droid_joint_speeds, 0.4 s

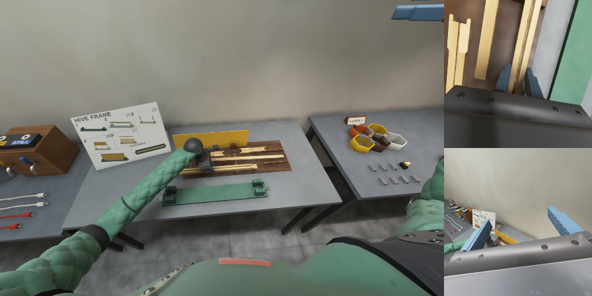R joints 18 50 42 136 -88 79 -3, 521 -471 733, 82 54 -16, 56 -82 12, 110. L joints 26 22 -50 103 -131 84 -40, 635 -42 31, -2 -39 -92, -100 6 0, 26. Torso joints 880. Head -9 50. Camera 136 -17 809, 63 -10 -77, -15 -99 0

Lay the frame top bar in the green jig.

[0.00, 0.00, 0.00, 0.00, 0.00, 0.00, 0.00, 0.00, 0.04, 0.02, 0.02, 0.11, 0.04, 0.09, 0.08, 1.00, 0.000, 0.00, 0.00]
